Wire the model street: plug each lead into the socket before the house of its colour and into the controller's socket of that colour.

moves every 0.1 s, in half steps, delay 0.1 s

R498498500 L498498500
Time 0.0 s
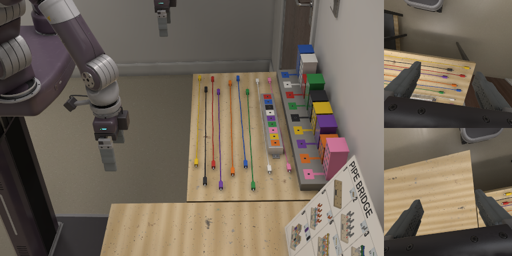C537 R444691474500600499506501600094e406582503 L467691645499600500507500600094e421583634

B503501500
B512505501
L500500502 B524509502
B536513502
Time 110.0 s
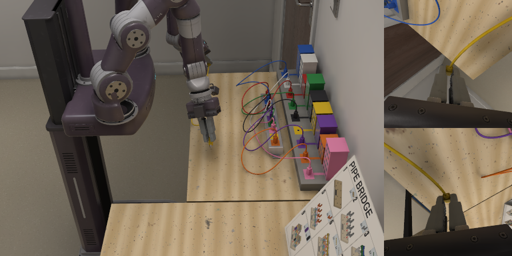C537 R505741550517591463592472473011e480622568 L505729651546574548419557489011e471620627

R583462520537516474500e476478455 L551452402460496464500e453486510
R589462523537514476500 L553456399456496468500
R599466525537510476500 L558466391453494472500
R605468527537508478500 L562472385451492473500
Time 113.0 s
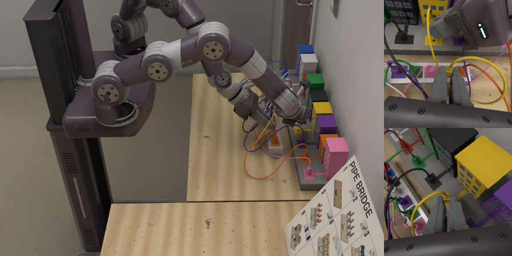C537 R577744572535576556584500447011e506652543 L552743568568572486479500402011e480646604

R498510498 L510510499
R498516498 L512516499
R498516498 L508516500
R496514500 L502512500
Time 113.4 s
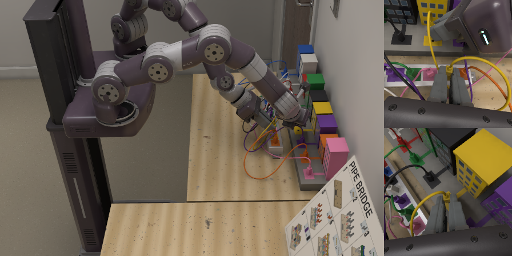C537 R577746571535576556585500447011e507653543 L554746567568572486479500402011e482649603

R496510502 L500510502
R498508502 L498510502
R498510502 L498510502
R498516502 L498514502
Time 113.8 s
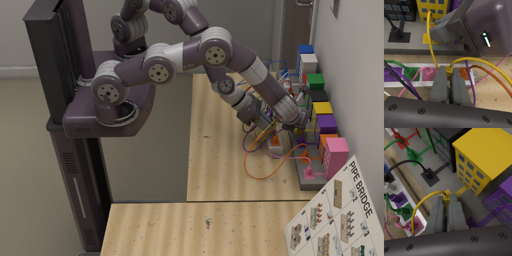C537 R577749571535576555585500447011e508655543 L554749567568572486479500402011e483652602

R500520502 L498520502
R500526502 L498526502
R500532502498500502500 L500532502
R500532502 L500530502
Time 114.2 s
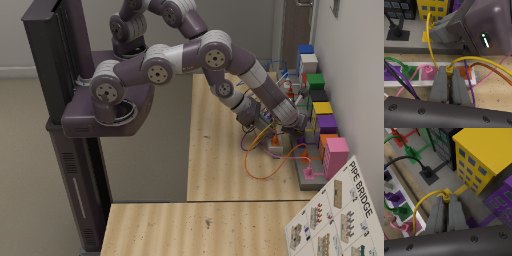C537 R577751571536575556585499447011e509658543 L554751567570570486479500402011e483654602

R500522502 L500522502
R498508502 L498510502
R498498500 L498500502
R498496500 L498498502
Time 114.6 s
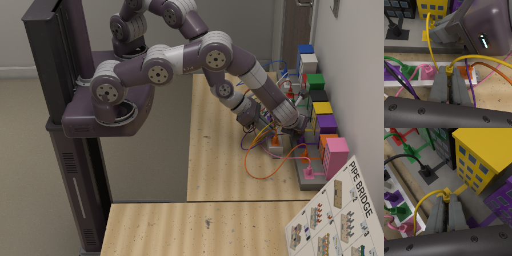C537 R577752571535575556584500447011e509659543 L554751567569571486479500402011e483655602

hold
R498500500 L498504502
R498506500 L498508502
hold
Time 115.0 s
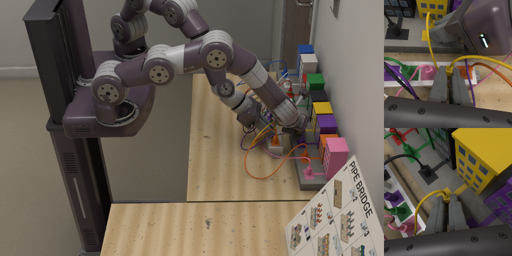C537 R577752571535576555585500447011e509658543 L554751567569571485479500402011e483654602

L498508502502500502500
hold
hold
R498502500 L498506502
R498500500498500502510 L498502502500500502510
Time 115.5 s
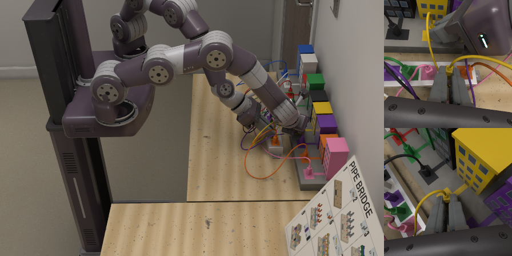C537 R577752571535575556585500447011e509658543 L554751567569571486479501402011e484654602

R498498500498500500507 L498502502500500502507
R498498502500500500500 L498502502
R498498502
R498496500 L496500502
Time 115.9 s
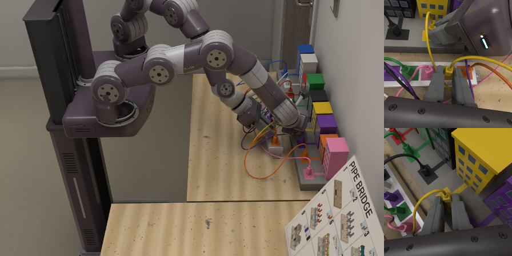C537 R577752571535576555585500447018e509658543 L554751567569571486479501402018e483654602

R496488496 L492492502
R491478490 L484482503
R487460483 L476462505
R483446479 L472448507500502500500
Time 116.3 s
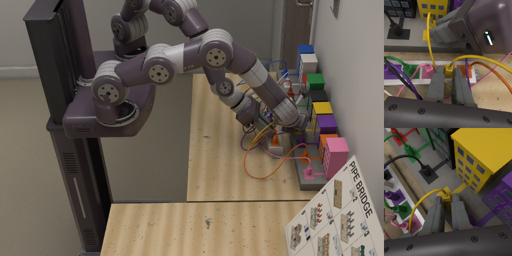C537 R577750570535576555584500446018e508656542 L553750568568572486479501402018e482652602

R479442477500500498500 L473454511504506506500
R477442473498500498500 L477466517509510512500
R472438465498500498500 L478462533511514517500
R462432458498502496500 L475454553511518521500
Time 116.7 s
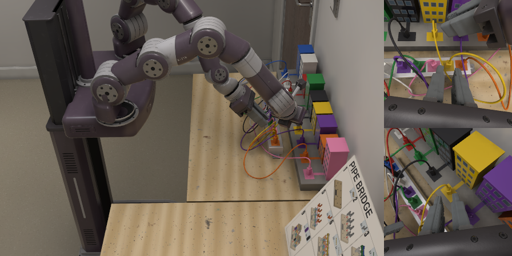C537 R573738564536576555584499446018e503645539 L547740570565575485475503403018e479642605

R450432457498502496500 L474446577509516520500
R444440459498502498500 L473444593505512518500
R444452459498504498500 L475446601499508516500
R446462459 L479448605497504512500
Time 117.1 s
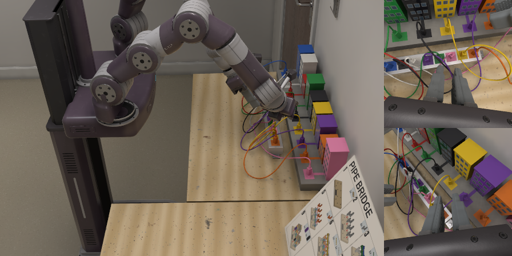C537 R563724555539575553583496445018e492631535 L542729584552584483463504407018e477626617

R446470463500504502500 L478452607495500510500
R446476463500506502500 L478456607494498508500
R444480463500506502500 L480460609494496504500
R444484463500508502500 L480464611494492500500
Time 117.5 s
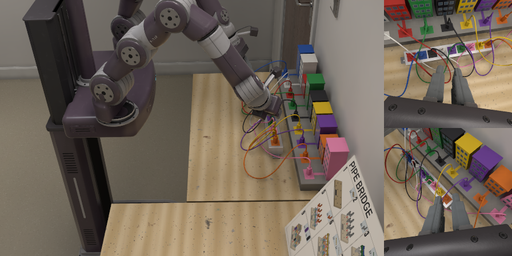C537 R551717546542575551581495441018e482622532 L538718606545587479462497408018e471614632

R442490463500510502500 L480470613492490498500
R442496461500510502524e473478483 L480476613492488496524
R444504459502510502500e487486487 L482486617495486490500e462502540
R446514457502512504538e479492477 L484498617497486486540
